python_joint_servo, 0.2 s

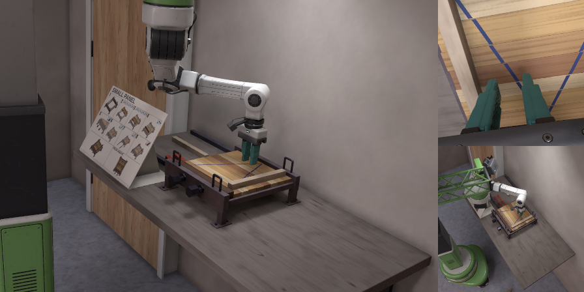R joints -73 61 102 112 -59 -90 -56, 683 56 153, 0 0 -100, -25 97 0, 30. Torso joints 599. Base. Camera -215 -1435 842, 43 83 -35, 90 -43 8
arm.servo_j([-1.279, 1.072, 1.785, 1.947, -1.029, -1.575, -0.973])
arm.gripper.move(0.030)
torso.move(0.599)
base.move(0.000, 0.000, 0.000)

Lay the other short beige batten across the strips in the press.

arm.servo_j([-1.280, 1.072, 1.785, 1.945, -1.030, -1.573, -0.970])
base.move(-0.002, 0.035, 0.023)
